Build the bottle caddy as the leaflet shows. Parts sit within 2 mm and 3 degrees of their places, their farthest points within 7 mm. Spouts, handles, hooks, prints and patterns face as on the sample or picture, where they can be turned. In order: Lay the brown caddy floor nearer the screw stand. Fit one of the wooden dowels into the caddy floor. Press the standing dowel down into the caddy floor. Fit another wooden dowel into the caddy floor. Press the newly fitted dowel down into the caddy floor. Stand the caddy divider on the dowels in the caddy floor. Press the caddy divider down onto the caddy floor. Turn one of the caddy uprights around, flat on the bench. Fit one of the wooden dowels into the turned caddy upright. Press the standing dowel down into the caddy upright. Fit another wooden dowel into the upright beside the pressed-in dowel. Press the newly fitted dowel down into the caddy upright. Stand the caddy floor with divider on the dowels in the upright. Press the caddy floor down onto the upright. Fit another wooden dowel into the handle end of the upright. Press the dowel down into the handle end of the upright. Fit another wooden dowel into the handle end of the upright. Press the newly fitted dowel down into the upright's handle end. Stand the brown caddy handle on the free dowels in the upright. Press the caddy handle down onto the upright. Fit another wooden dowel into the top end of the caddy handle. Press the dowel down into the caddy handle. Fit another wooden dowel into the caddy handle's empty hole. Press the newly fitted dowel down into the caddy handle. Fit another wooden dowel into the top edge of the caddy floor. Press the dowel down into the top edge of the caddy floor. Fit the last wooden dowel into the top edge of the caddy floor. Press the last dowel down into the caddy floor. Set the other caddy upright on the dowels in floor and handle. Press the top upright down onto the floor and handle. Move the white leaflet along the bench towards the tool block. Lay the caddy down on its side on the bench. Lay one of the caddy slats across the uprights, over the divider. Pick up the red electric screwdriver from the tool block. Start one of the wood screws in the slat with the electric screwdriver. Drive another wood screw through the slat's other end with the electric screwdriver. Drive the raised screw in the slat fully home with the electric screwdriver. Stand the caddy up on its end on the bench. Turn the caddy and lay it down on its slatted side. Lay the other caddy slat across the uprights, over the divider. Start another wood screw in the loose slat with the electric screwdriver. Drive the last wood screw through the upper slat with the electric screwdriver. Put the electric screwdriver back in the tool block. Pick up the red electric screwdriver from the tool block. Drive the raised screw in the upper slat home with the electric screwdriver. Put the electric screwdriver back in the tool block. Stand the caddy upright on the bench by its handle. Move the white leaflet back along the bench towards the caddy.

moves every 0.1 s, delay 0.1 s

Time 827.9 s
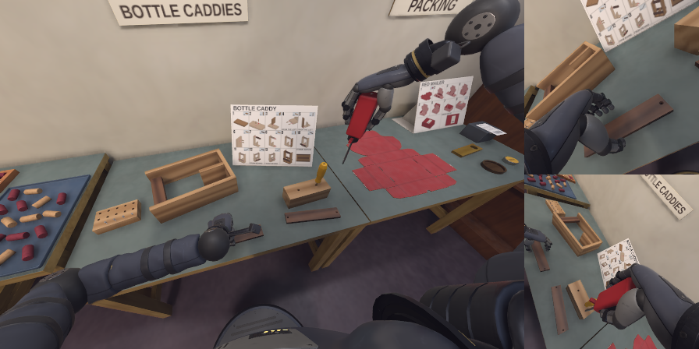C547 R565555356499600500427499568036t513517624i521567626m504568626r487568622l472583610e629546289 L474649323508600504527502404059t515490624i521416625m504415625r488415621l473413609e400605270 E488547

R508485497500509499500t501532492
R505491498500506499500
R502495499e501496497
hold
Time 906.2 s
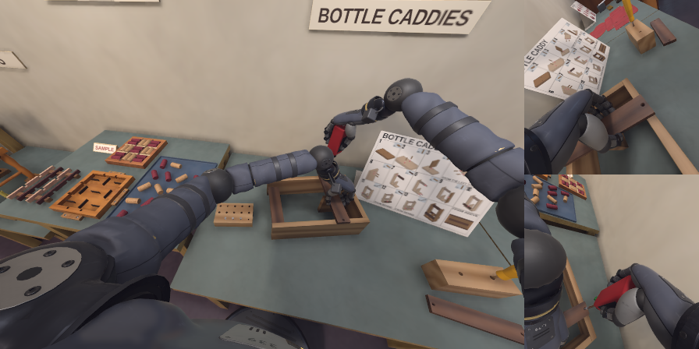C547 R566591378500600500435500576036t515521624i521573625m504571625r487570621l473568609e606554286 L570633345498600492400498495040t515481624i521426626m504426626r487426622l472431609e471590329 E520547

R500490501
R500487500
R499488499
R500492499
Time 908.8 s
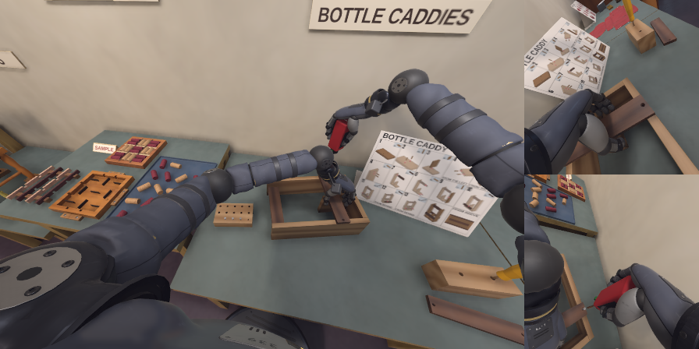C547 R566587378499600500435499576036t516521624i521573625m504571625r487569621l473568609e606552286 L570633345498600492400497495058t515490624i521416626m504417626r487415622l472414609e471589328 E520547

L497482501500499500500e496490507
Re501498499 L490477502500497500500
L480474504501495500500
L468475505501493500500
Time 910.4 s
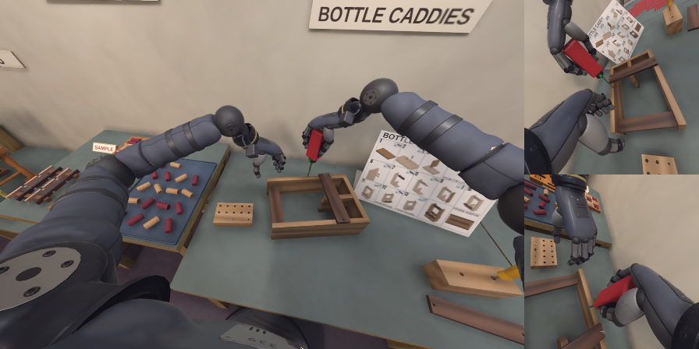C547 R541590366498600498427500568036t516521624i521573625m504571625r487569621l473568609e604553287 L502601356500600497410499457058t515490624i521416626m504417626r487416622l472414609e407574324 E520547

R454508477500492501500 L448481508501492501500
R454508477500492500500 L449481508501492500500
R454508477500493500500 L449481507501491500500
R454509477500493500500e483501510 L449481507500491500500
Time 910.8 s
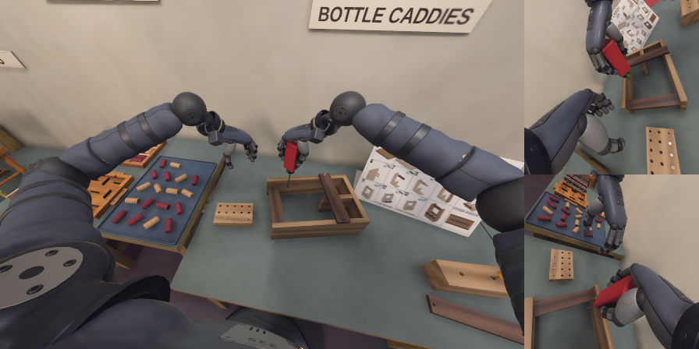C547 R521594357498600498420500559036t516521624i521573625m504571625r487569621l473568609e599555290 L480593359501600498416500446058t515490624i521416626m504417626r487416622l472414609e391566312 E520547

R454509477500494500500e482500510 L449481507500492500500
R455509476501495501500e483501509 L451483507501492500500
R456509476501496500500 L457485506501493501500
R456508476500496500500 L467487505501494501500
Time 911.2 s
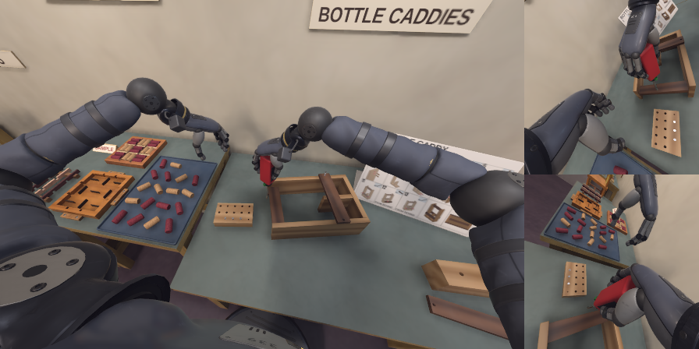C547 R501599347498600499415499553036t516521624i521573625m504571625r487569621l473568609e591556295 L459586362501600500423500436058t515490624i521416626m504417626r487416622l472414609e380557300 E520547

R457510476500497500500 L478491503500496500500
R461512478501498500500 L488496501500498500500
R467512482501498499500
R476511487 L500499500
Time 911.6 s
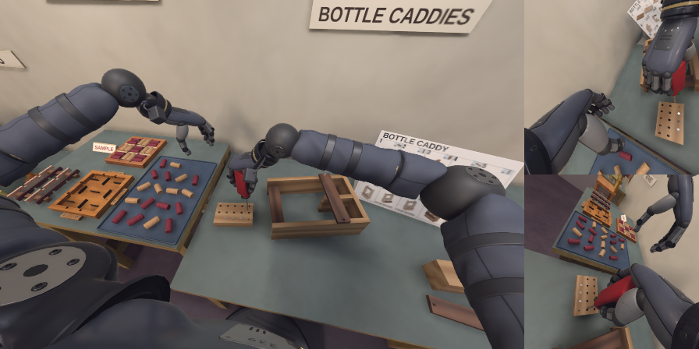C547 R484604338499600499413500549036t516521624i521573625m504571625r487569621l473568609e581558299 L453583363501600500425501433058t515490624i521416626m504417626r487416622l472414609e378554295 E520547

R486509492500499500500
R494506495
R499502498
R500499499501500500500
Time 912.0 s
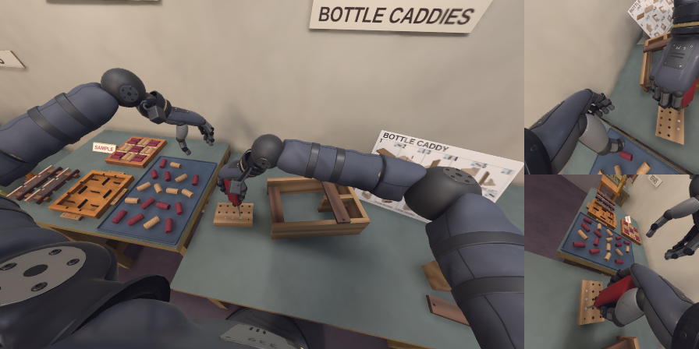C547 R480607335500600499413500549036t516521624i521573625m504571625r487569621l473568609e578559299 L453583363500600500425500433058t515490624i521416626m504417626r487416622l472414609e377554296 E520547

L500500499
hold
hold
hold
R500502501
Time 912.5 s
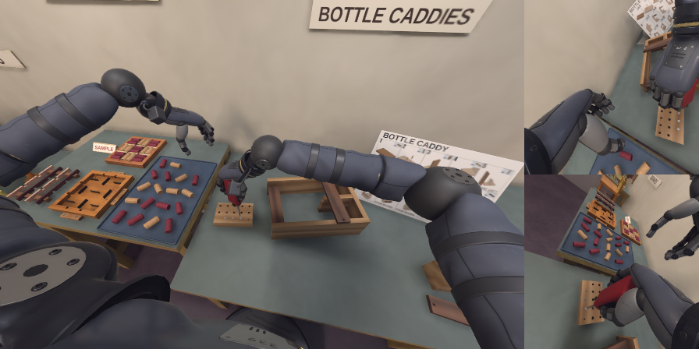C547 R480607335500600500413500549036t516521624i521573625m504571625r487569621l473568609e578559299 L453583363500600500425500433058t515490624i521416626m504417626r487416622l472414609e377554295 E520547

R500505501
R500508501
R500508502
R500507502500500499500e499500500
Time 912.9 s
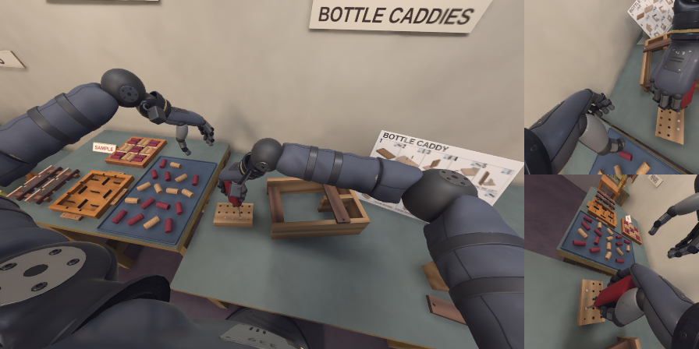C547 R480611336500600499413500549036t516521624i521573625m504571625r487569621l473568609e578561299 L453583363500600500425500433058t515490624i521416626m504417626r487416622l472414609e377554295 E520547

R500505501e499500500
R500504499e499501500
R500504499t501535488m500490497e499502500
R500503499e500501500
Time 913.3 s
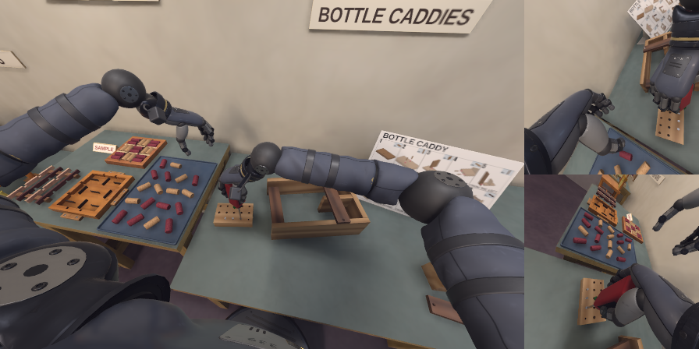C547 R480613337500600499413501549036t515521624i521573625m504571625r487569621l473568609e577562299 L453584363501600500425500433058t515490624i521416626m504417626r487416622l472414609e377554295 E520547

R500504499e499503500
Re499502500
hold
hold
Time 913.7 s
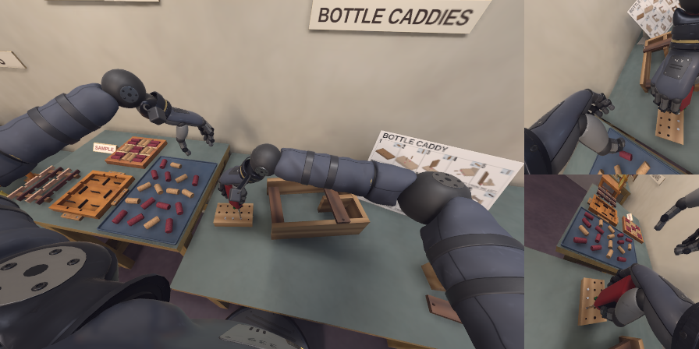C547 R480614337500600500413500549036t515521624i521573625m503571625r487569621l473568609e577562299 L453583363500600500425500433058t515490624i521416626m504417626r487416622l472414609e377554296 E520547

R501502500
hold
hold
R501502500500500500500
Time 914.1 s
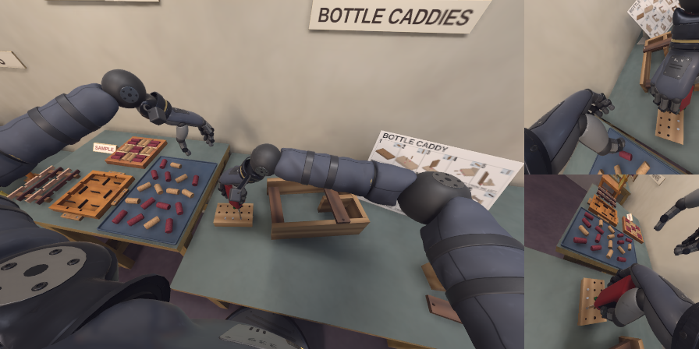C547 R480614337500600500413500549036t515521624i521573625m503571625r487569621l473568609e577562299 L453583363500600500425500433058t515490624i521416626m504417626r487416622l472414609e377554296 E520547

hold
R501501500
R501499500
R501496500
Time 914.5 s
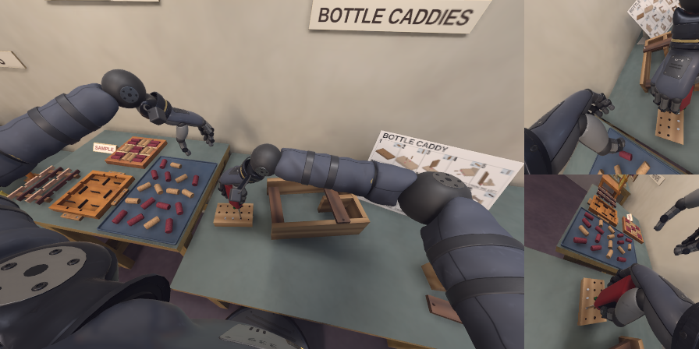C547 R480614337500600500413500549036t515521624i521573625m503571625r487569621l473568609e577562299 L453583363500600500425500433058t515490624i521416626m504417626r487416622l472414609e377554296 E520547

R500491500
R500485500
R500482499
R500483499
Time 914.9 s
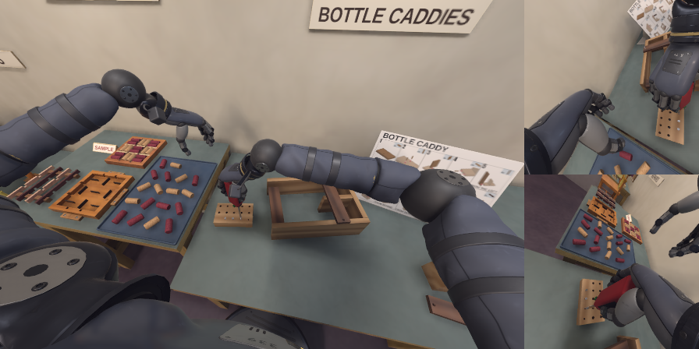C547 R480609336500600500413500549036t515521624i521573625m503571625r487569621l473568609e577560299 L453583363500600500425500433058t515490624i521416626m504417626r487416622l472414609e377554295 E520547

R500484500
R500487500
R500491500
R500495500
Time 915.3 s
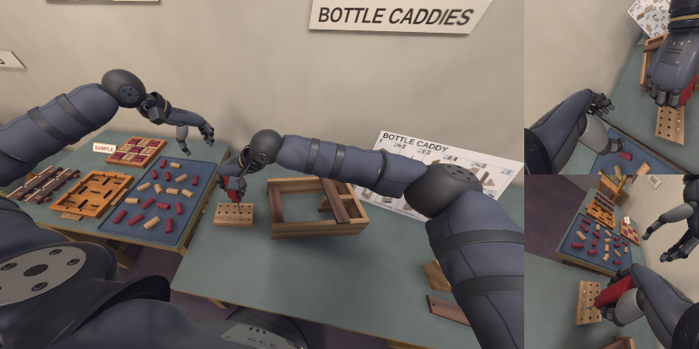C547 R480604336500600500413500549036t515521624i521573625m503571625r487569621l473568609e577557299 L453584363500600500425500433058t515490624i521416626m504417626r487416622l472414609e377554295 E520547

R500497500
hold
hold
R506496499 L504502501500499499500t500495500i500507499m500505499r500508500l500505500
R512493498500501500500 L508506501499497498500i500510499r500510500
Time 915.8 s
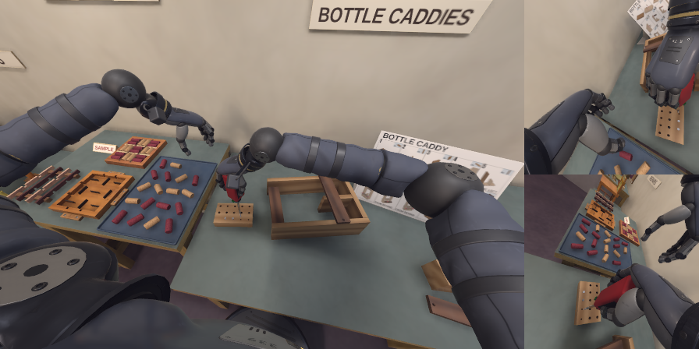C547 R481603336500600500413501549036t515521624i521573625m503571625r487569621l473568609e578557299 L454584364501600500426501433056t515489624i521418626m504417626r487418622l472415609e378554296 E520547

R524488497e522490494 L515512502498494497500t500495500i500505500m500505500r500505500l500505500
R534484496500502500500 L522517504498491496500t500496500i500504500m500504500r500504500l500505500
R543480495501503500500 L530522506498487495500t500496500m500504500l500505500
R548478494501503500500 L534526507498485494500t500496500m500504500
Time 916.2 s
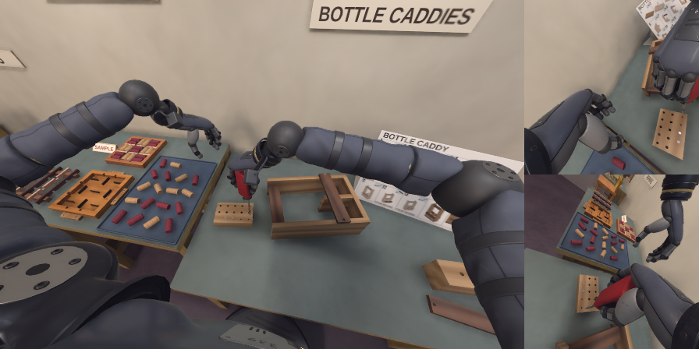C547 R494597335500600500414500551036t515521624i521573625m503571625r487569621l473568609e590553295 L462590365507600497435503424043t515483624i521425625m504424625r487425622l472423609e381558300 E520547

R551478494500504500500 L535528507498485493500t500499500m500501500
R551479494500504500500e541490475 L535528507497485493500t501493499i500504500m500502500e518519520
R551480493500504500500e540491472 L535528507497485493500t500498500i500501500m500501500
R551480493500504500500e537491470 L535527507498485493500t501491499i500504500m500503500
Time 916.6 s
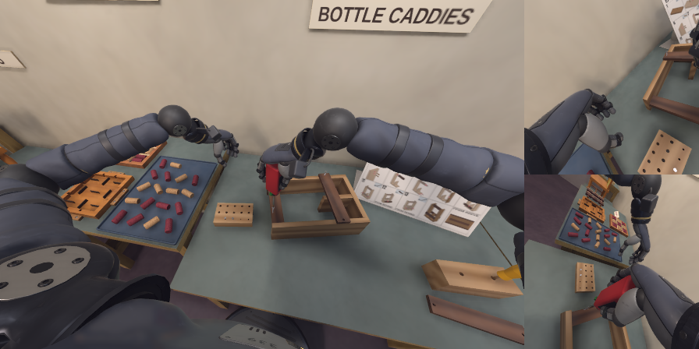C547 R516589332500600501417499556036t515521624i521573625m503571625r487569621l473568609e608550285 L478603369518598496454504411036t515478624i521428625m504426625r487426622l472424609e388567309 E520547

R552482493499505500500 L535528506498484493500t500502500i500498500m500501500
R552483494499505499500 L535528506497484493500
R552486494499506499500 L535527507497485493500m500499500
R553490494500507499500 L535528507497485493500
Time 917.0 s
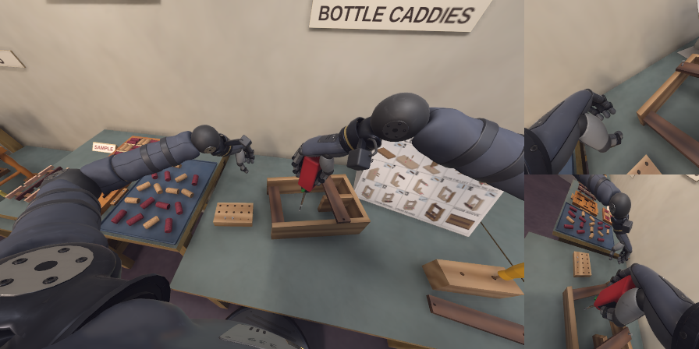C547 R538581330500600501422500563036t515521624i521573625m503571625r487569621l473568609e622547271 L493614372529596497476504403037t515479624i521427625m504427625r487426622l472424609e399579316 E520547

R553495493500508500500e526501462 L535528507498484493500
R553499493499508500500e523501462 L534528506498485493500
R548502493499508500500e519501464 L530524505498487493500
R540505494499508500500 L525521504498489495500
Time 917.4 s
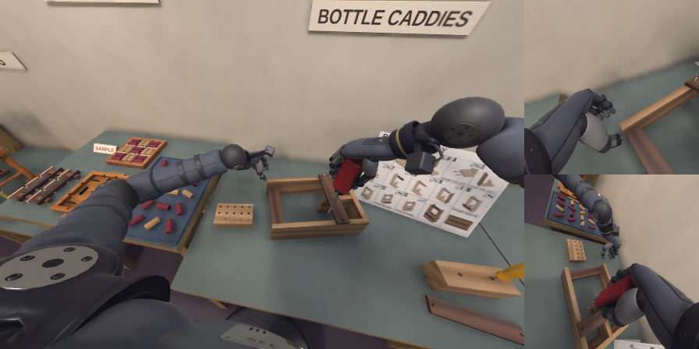C547 R560582327500600500430500571036t515521624i521573625m503571625r487569621l473568609e631550254 L508627375539592500497502400038t515480624i521426625m504427625r487426622l472424609e413592319 E520547

R528504496500506500500 L517514503499492497500
R517502498500504499500 L510507502499495498500
R507500498 L504504501
R501499499
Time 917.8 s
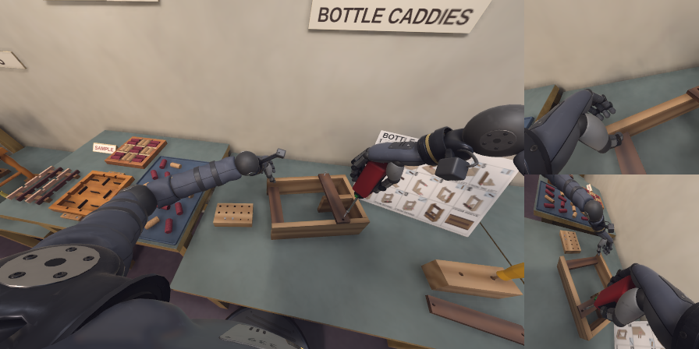C547 R569583326500600500435500576036t515521624i521573625m503571625r487569621l473568609e634550248 L513631376542591502506500400038t515480624i521426625m504427625r487426622l472424609e419596320 E520547

hold
hold
hold
L500501500
L501505500501499499500
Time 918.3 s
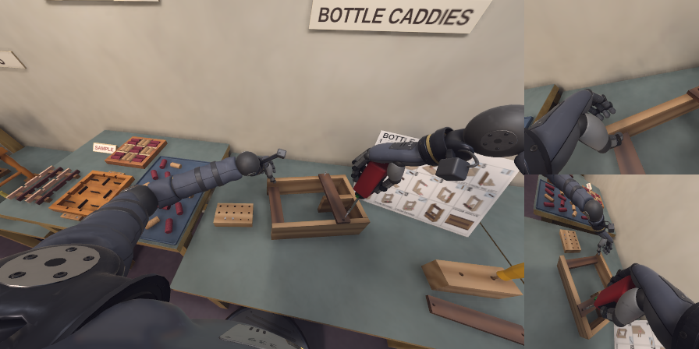C547 R569583326500600500435500576036t515521624i521573625m503571625r487569621l473568609e634550248 L513631376542591502506500400038t515480624i521426625m504427625r487426622l472424609e419596320 E520547

L504510500
Rt503535488r501495499 L506514500
L507515500
L507515500
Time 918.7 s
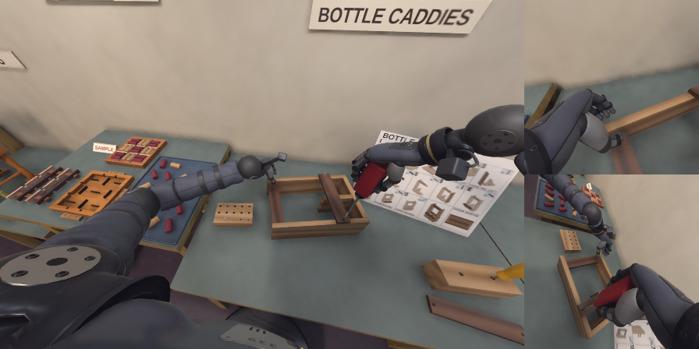C547 R569583326500600500435500576036t515521624i521573625m503572625r487570621l473568609e634550248 L515636376543590503506500400038t515480624i521426625m504427625r487426622l472424609e422599319 E520547

L506511500
L504507500
L501504500
hold
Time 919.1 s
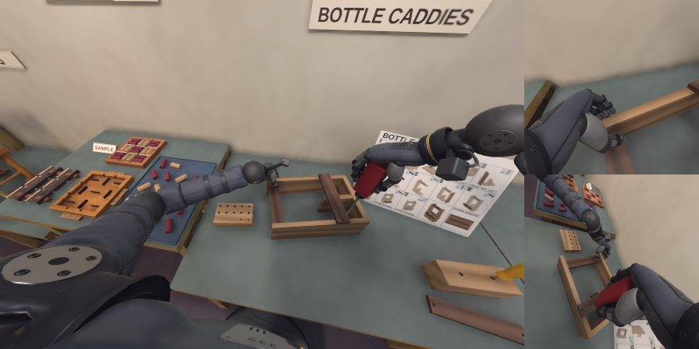C547 R569583326500600500435500576036t515521624i521573625m503571625r488570621l473568609e634550248 L518640376543590503507500400038t515480624i521426625m504427625r487426622l472424609e424601318 E520547

hold
L500499500t500497500i500503500m500504500r500504500l500504500
Lt500496500i500504500m500505500r500505500l500505500
Lr500505500l500505500
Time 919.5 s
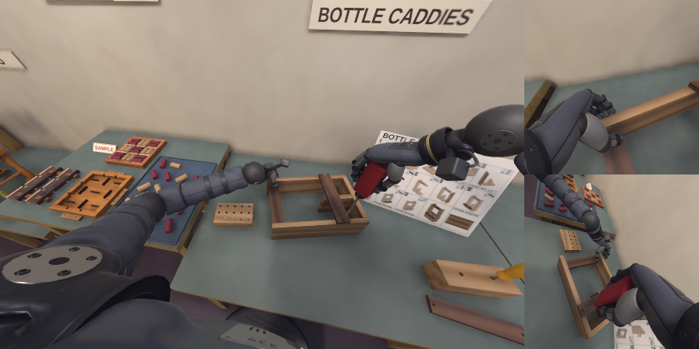C547 R569583326500600500435500576036t515521624i521573625m503571625r488570621l473568609e634550248 L518640376543590503507500400033t515478624i521429625m504430625r488429622l472427609e424601318 E520547

Lt500497500i500504500m500505500r500505500l500505500
Lt500497500i500504500m500505500r500505500l500505500
Li500504500m500505500r500505500l500505500
Lt500497500i500504500m500505500r500505500l500505500
